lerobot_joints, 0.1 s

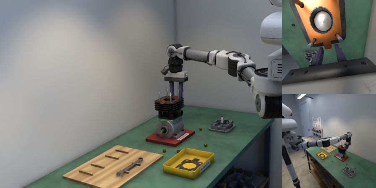R joints 58 101 -92 49 -80 95 -99, 807 -368 204, 0 0 -100, 100 0 0, 37. Torso joints 661. Base. Camera -61 1241 680, 54 -80 -25, -84 -55 -6
{"j1.pos": 57.9, "j2.pos": 100.8, "j3.pos": -92.3, "j4.pos": 49.1, "j5.pos": -80.1, "j6.pos": 95.3, "j7.pos": -98.6, "grip.pos": 34, "t1.pos": 661.0, "forward.pos": 0.0, "left.pos": 0.0, "turn_left.pos": 0.0}

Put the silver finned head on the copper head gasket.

{"j1.pos": 57.6, "j2.pos": 101.7, "j3.pos": -92.0, "j4.pos": 48.4, "j5.pos": -79.8, "j6.pos": 96.2, "j7.pos": -97.9, "grip.pos": 34, "t1.pos": 661.1, "forward.pos": 0.0, "left.pos": 0.0, "turn_left.pos": 0.0}
